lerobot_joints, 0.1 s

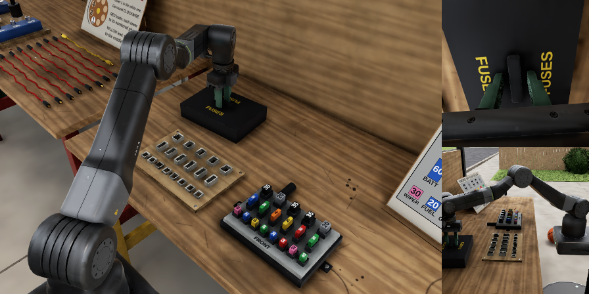R joints -27 68 31 0 81 -68, 741 276 70, 0 0 -100, 100 9 0, 34. Torso joints 449. Base. Camera -56 -493 795, 55 54 -64, 70 -72 -1
{"j1.pos": -27.1, "j2.pos": 67.9, "j3.pos": 30.5, "j4.pos": 0.2, "j5.pos": 81.3, "j6.pos": -68.2, "grip.pos": 31, "t1.pos": 449.4, "forward.pos": 0.0, "left.pos": 0.0, "turn_left.pos": 0.0}

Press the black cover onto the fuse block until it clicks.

{"j1.pos": -27.0, "j2.pos": 67.9, "j3.pos": 30.6, "j4.pos": 0.2, "j5.pos": 81.3, "j6.pos": -67.7, "grip.pos": 0, "t1.pos": 449.4, "forward.pos": -0.1, "left.pos": 0.2, "turn_left.pos": 0.0}
